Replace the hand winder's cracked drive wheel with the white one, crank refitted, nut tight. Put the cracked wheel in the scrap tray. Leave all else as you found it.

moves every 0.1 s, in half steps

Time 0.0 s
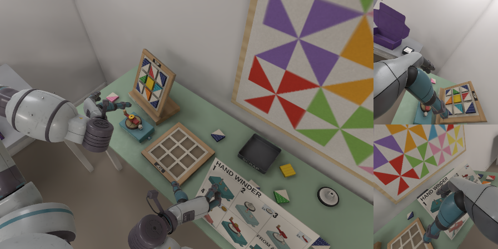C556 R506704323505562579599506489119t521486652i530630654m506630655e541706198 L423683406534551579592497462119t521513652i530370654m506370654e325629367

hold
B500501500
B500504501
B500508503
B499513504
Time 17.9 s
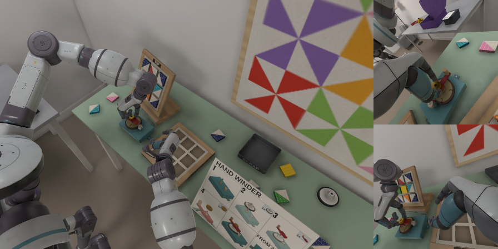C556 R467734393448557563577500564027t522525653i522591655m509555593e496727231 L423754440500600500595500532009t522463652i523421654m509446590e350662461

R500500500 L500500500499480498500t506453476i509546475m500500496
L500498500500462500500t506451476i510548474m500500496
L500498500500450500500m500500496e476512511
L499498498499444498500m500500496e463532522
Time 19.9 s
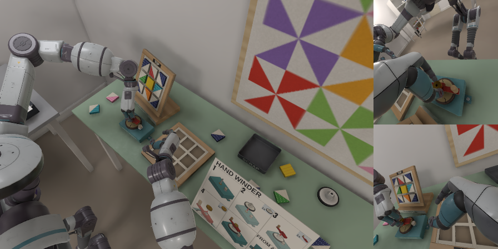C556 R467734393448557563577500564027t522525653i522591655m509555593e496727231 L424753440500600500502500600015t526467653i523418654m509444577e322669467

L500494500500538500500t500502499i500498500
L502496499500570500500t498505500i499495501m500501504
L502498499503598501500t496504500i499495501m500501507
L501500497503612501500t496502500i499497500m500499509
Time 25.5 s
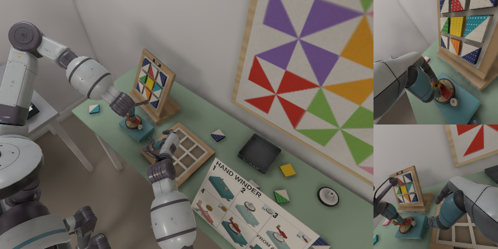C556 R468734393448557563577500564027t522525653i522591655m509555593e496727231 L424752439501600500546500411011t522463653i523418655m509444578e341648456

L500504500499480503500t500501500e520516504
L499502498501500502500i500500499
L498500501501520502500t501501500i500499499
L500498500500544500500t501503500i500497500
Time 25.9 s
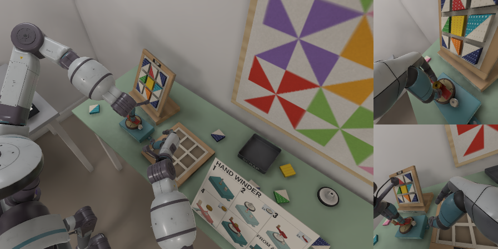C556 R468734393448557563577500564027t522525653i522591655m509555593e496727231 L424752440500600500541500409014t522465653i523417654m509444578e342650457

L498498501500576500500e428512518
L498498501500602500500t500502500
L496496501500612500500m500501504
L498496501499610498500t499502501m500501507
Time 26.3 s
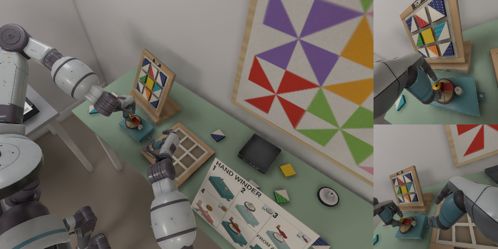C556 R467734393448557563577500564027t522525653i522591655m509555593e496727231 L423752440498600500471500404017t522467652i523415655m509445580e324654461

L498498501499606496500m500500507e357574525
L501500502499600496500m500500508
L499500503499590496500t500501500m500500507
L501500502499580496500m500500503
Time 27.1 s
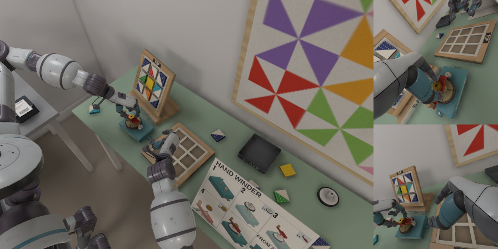C556 R467734393448557563577500564027t522525653i522591655m509555593e496727231 L423752440499600501400499493019t521470653i523415655m509445592e289674465

L503498503497562499500e494526506
L503498501497562499500e502540512
L503500501497562499500e511544515
L501500502497562499500
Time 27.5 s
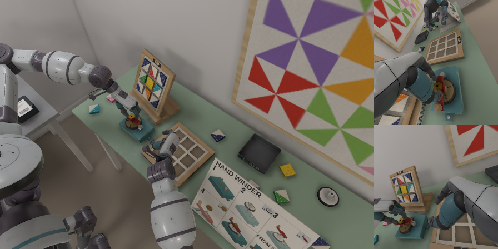C556 R467734393448557563577500564027t522525653i522591655m509555593e496727231 L424752440500600501407500537019t521470653i523415655m509445592e289680467

L500500500498568501500
L502500499499574503500
L502500499499578503500
L502500499499588503500
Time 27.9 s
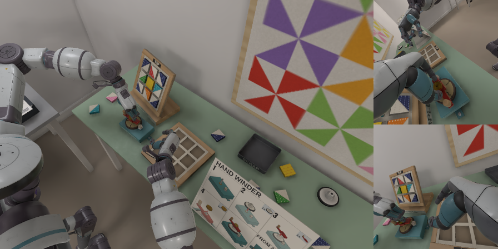C556 R467734393448557563577500564027t522525653i522591655m509555593e496727231 L424752440501600501440499580019t521470653i523415655m509445592e299682469

L502500499499600503500
L504500499499610503500e614500511
L503500497499612503500
L503500497501614504500
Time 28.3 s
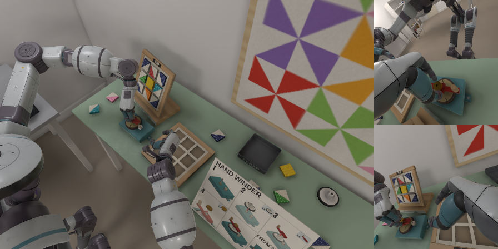C556 R467734393448557563577500564027t522525653i522591655m509555593e496727231 L424752440502600500514500599019t521470653i523415655m509445592e320682471

L501498497501614504500
L501500497501614504500
L502502499503612503500e595478481
L500502500503614503500
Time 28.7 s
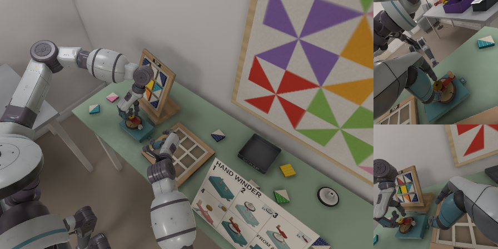C556 R467734393448557563577500564027t522525653i522591655m509555593e496727231 L424752440502600499582499557019t521470653i523415655m509445592e340679469

L499500498503612503500t500499500i500501500
L499502498503590503500t500495500i500505500
L499502498505560503500
L500502500503530501500t500495500i500505500
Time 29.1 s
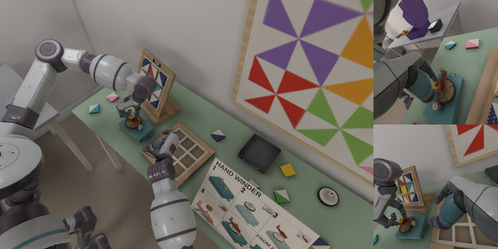C556 R467734393448557563577500564027t522525653i522591655m509555593e496727231 L424752439500600500600500503014t522466653i523418655m509445592e348676467

Lt500498499i500503499
Lt500493498i501509498m500500497
Lt501487496i502515495m500501496
Lt501485496i502517495
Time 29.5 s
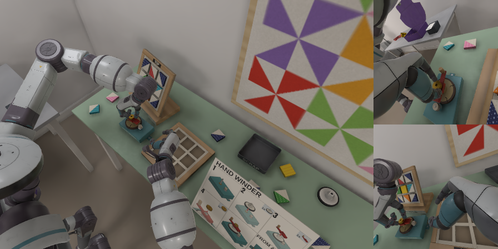C556 R467734393448557563577500564027t522525653i522591655m509555593e496727231 L424753439500600500600500502010t522463652i523419654m509446589e349676466

L500500500502488499500t502485496i503518495m500500496
L500500500500470500500m500500496
L502500499500438500500t502485496i503517495m500500496e483512507
L503500501500408500500m500500496
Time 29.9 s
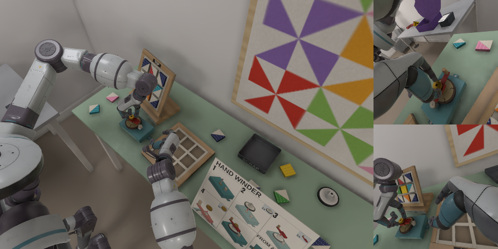C556 R467734393448557563577500564027t522525653i522591655m509555593e496727231 L424753439500600501594500533010t522464652i524420655m509446585e347677467

L501500502497392499500
L501498502497388499500m500500496
L501498502497388499500
L501500502497386499500m500499497
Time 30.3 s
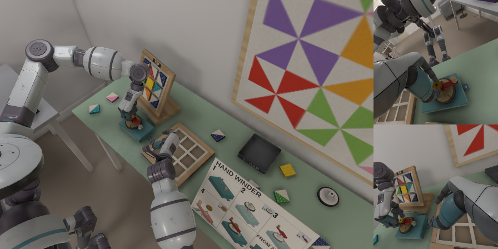C556 R467734393448557563577500564027t522525653i522591655m509555593e496727231 L424753439499600501541499591010t521464653i524420654m509446580e335679470

L500498500497386497500e386520512
L498498501497386497500
L498498501499388496500
L498498501499390496500
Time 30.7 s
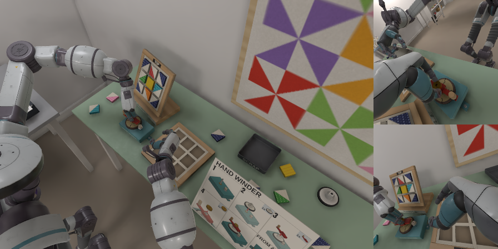C556 R467734393448557563577500564027t522525653i522591655m509555593e496727231 L424753440498600501461498592011t521464653i524420654m509445579e312681471

L498498501498400494500
L498498501498414494500
L500498500499422496500
L499498498499428496500
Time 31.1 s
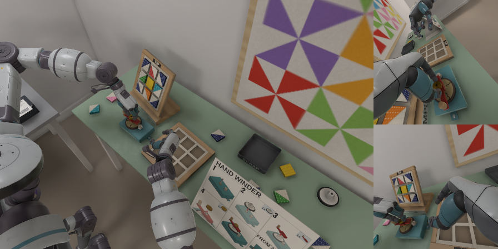C556 R467734393448557563577500564027t522525653i522591655m509555593e496727231 L424753440499600500414499552011t521464653i524421654m509445579e295679468

L499498498501434496500t504484496i502515496
L499498498501438497500e469486489
L499498498501438497500
L499500498501438497500
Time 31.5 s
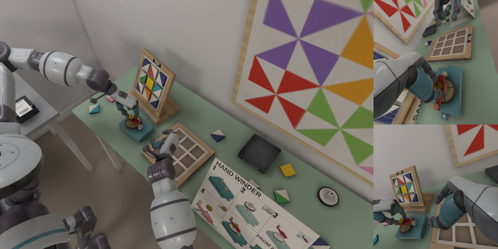C556 R467734393448557563577500564027t522525653i522591655m509555593e496727231 L424753440500600499400500508011t522464653i524420655m509445579e289676465

L499500496502440499500e498480494
L499500496502440499500e509506503
L501500497502436499500e514522512
L499498498501428497500e535516512
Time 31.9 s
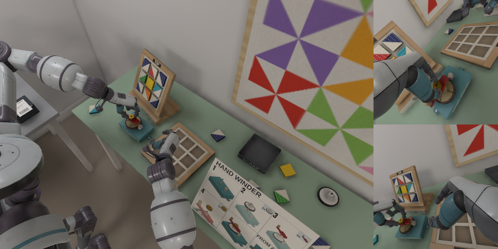C556 R467734393448557563577500564027t522525653i522591655m509555593e496727231 L423753440500600499407499463011t521464653i524420655m509445579e290676466

L501498497502422499500
L501500497502414499500e583456504
L503500497503408501500
L503500497503402501500e626440495
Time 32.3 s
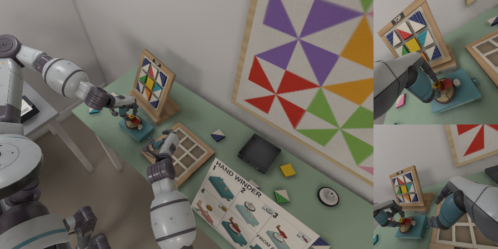C556 R467734393448557563577500564027t522525653i522591655m509555593e496727231 L423752440501600499447499415011t522464653i524420655m509445579e304670467

L503500497503394501500
L503500497503388501500
L503500497501386504500e641460475
L503500497501398504500t503490498i501510498
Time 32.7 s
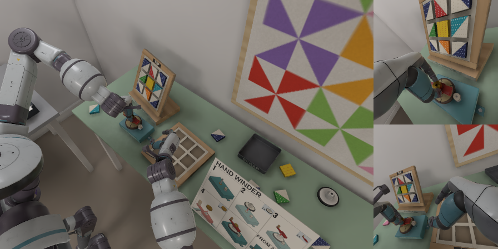C556 R467734393448557563577500564027t522525653i522591655m509555593e496727231 L423752439502600499525498403011t521463653i524420655m509445579e331660463

L504500499501426504500t500499500i500502500
L502500499501456504500t500501500i500500499e549496489
L502500499501480504500i500500499
L502500499501500502500t501501500
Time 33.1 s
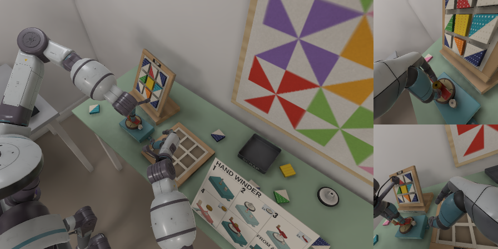C556 R467734393448557563577500564027t522525653i522591655m509555593e496727231 L424752439501600500551500414014t521465653i523417655m509445579e342658461

L500498500501520502500t501501500i501500500
L498496501501544502500t501504500i500498500e465506509
L498496501500578500500i500497500
L498498501499602498500
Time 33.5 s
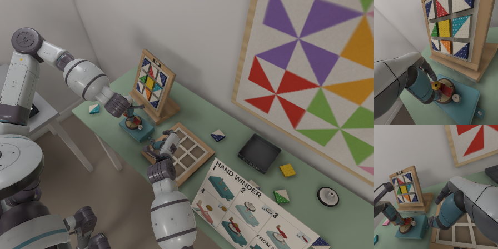C556 R468734393448557563577500564027t522525653i522591655m509555593e496727231 L424752440499600500511500401018t522469653i523415655m509445579e335659463

L498496501499612498500m500501503e370534521
L498496501501612497500m500501507
L498498501501606497500i499500500m500500507e360564516
L498500501499600498500m500500508
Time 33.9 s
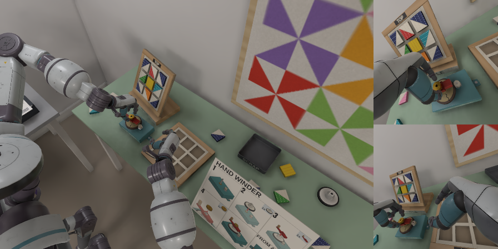C556 R467734393448557563577500564027t522525653i522591655m509555593e496727231 L423751439498600501438500422019t522469653i523414655m509445586e309668466

L499500503499590496500m499500507e393536493
L501500502497580497500m500501504e420502485
L500498500497574497500m500500503e440492483
L500498500497570499500
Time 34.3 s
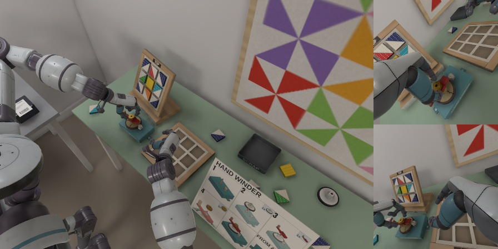C556 R467734393448557563577500564027t522525653i522591655m509555593e496727231 L423752439499600501405499469018t522469653i522414655m509446592e292670464

L501500502497564499500e469506495
L501500504497562499500
L501500502497560499500
L503500501497560499500
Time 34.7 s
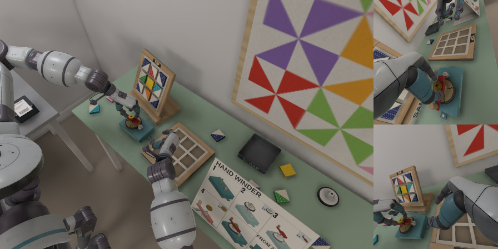C556 R467734393448557563577500564027t522525653i522591655m509555593e496727231 L423752440500600501401500514019t522469653i522414655m509446593e289672464

L503498501497560499500
L503500501498562501500
L500500500498566501500
L500500500498572501500
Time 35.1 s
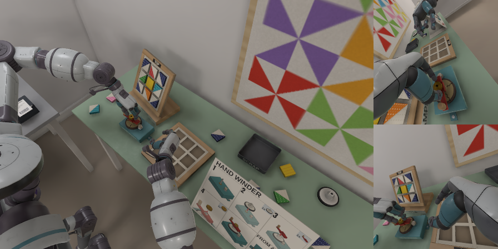C556 R467734393448557563577500564027t522525653i522591655m509555593e496727231 L424751440501600501418500557019t522469653i522414655m509446593e293677467

L502500499498576501500
L502502499499586503500
L502502499499598503500
L503500497499608503500
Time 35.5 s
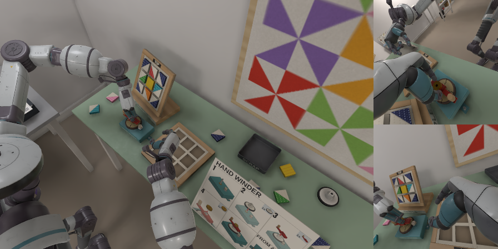C556 R467734393448557563577500564027t522525653i522591655m509555593e496727231 L424752440502600500470500595019t522469653i522414655m509446593e307679470

L503500497499612504500
L501500497501614504500e623498500
L501500497501614504500
L501500497501612504500
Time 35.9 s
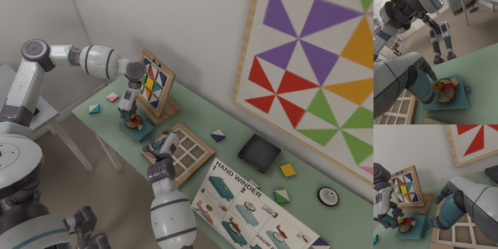C556 R467734393448557563577500564027t522525653i522591655m509555593e496727231 L424752439502600499549500587019t522469653i522414655m509446593e330678470

L502500499503612503500
L499502498503614503500
L499502498503614503500t500501500
L499502498505596503500t500497500i501503500
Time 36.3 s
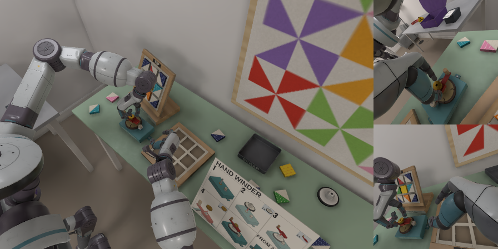C556 R468734393448557563577500564027t522525653i522591655m509555593e496727231 L424752439501600499597499524019t522469653i522414655m509446593e346676467

L499502498505566503500t500496500i501504500
L500502500503536501500
L500502500503514501500t500497500i500504500
Lt500501500i500501500
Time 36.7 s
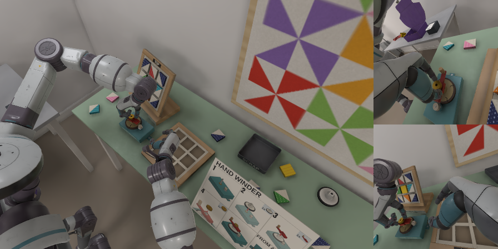C556 R467734393448557563577500564027t522525653i522591655m509555593e496727231 L424753439500600500600500501013t522466653i523418655m509446593e349674466

Lt500495499i500507498m500500498
L500500500500500500500t501488497i502513496m500501496
L500500500500490500500t501484496i502516495
L503500501500474500500m500500496e495508504
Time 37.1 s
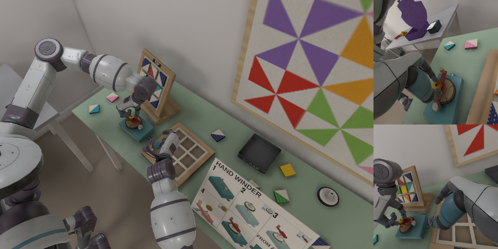C556 R467734393448557563577500564027t522525653i522591655m509555593e496727231 L423753439500600500600500506010t521464652i523419654m509447589e349674466

L503500501500446500500i502515496m500500496
L501500502498414501500m500500496
L501498502497394499500m500500496
L501498502497386499500m500500496
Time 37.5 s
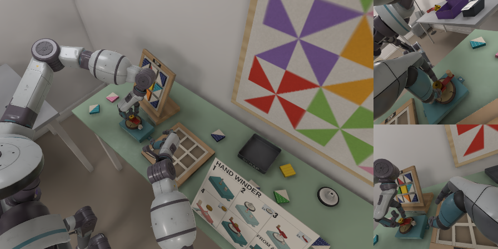C556 R468734393448557563577500564027t522525653i522591655m509555593e496727231 L424753439500600501577500564010t521464652i523419654m509446584e344676467

L501498502499386498500e414518518
L500498500497386499500t502485496m500500497
L500498500497386497500
L498498501497386497500m500499498
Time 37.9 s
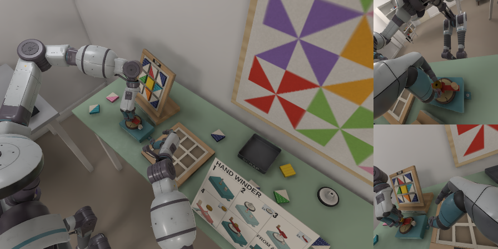C556 R467734393448557563577500564027t522525653i522591655m509555593e496727231 L424753440499600501505499600011t521464653i523420654m509446580e325679470

L498498501499388496500
L498498501499390496500
L498498501499398496500m500499499
L500498500498410494500
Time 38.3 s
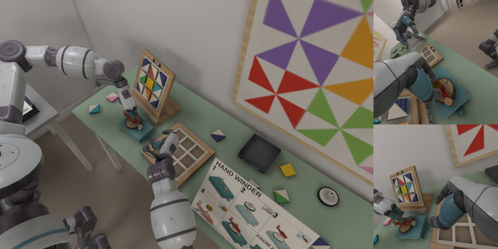C556 R467734393448557563577500564027t522525653i522591655m509555593e496727231 L424753440498600501435498576011t521464653i523420654m509445579e303679469

L499498498498418494500
L499498498499426496500
L499498498499434498500
L499498498501438497500e469482487
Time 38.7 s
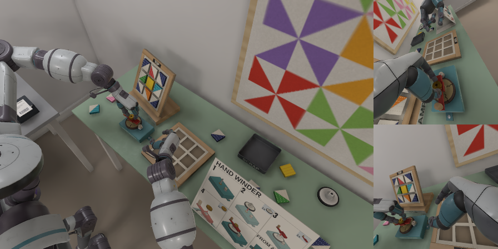C556 R467734393448557563577500564027t522525653i522591655m509555593e496727231 L424753440499600500406499533011t521464653i523420654m509445579e292675466

L499498498501440497500
L499498498501440497500
L499498498501442497500
L499498498502442499500e504492499
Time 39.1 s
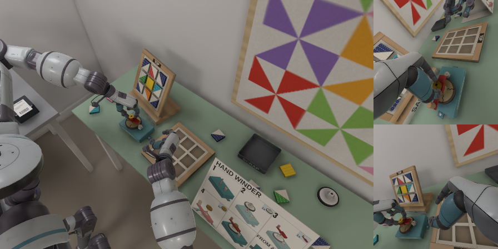C556 R467734393448557563577500564027t522525653i522591655m509555593e496727231 L423752440500600499400500491011t520464653i523420654m509445579e289670463

L501498497502440499500t504485496e509516510
L501500497502430499500e522530518
L501498497502424499500e544526520
L501498497502418499500
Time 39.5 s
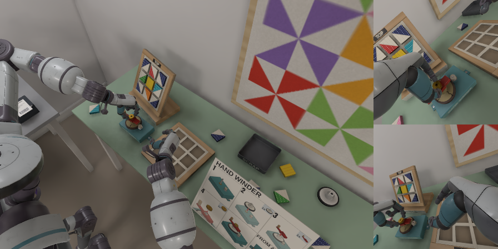C556 R467734393448557563577500564027t522525653i522591655m509555593e496727231 L423752440500600499418499443011t522464653i523420654m509445579e294675466

L501498497502410499500e594458505
L501498497502404499500
L503500497503396501500
L503500497501390504500
